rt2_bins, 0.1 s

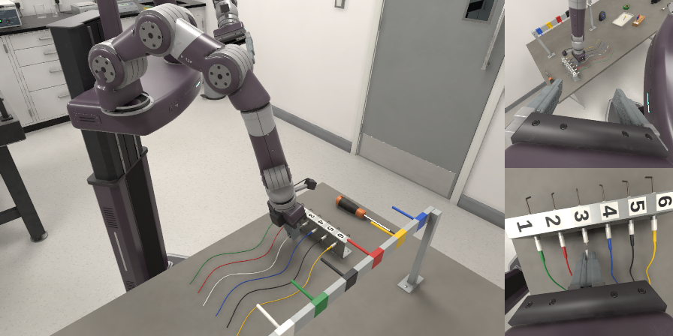R 502 -203 36, 23 15 -96, 79 -61 9, 4. L 265 97 407, 31 -70 -64, -94 -15 -30, 94. Base. Camera 556 -948 752, -19 81 -56, 98 22 -1

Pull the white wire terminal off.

0 130 130 123 126 132 128 254 129 128 128 128 128 128 0 128 128 128
